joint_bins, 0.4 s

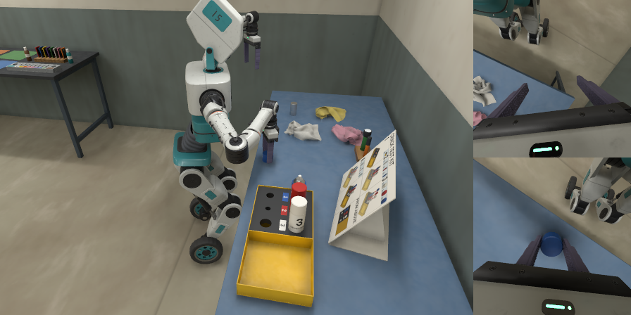R joints 55 78 -50 139 -90 99 51, 292 -300 19, 0 0 -100, -12 99 0, 55. L joints 158 67 -120 111 -54 113 -117, 314 343 258, 0 0 -100, -31 95 0, 128. Torso joints 280. Base. Camera 13 -1537 888, 9 82 -57, 99 -12 -1

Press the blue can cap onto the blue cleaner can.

128 128 128 128 128 128 128 98 128 128 128 128 128 128 128 255 128 128 128 128
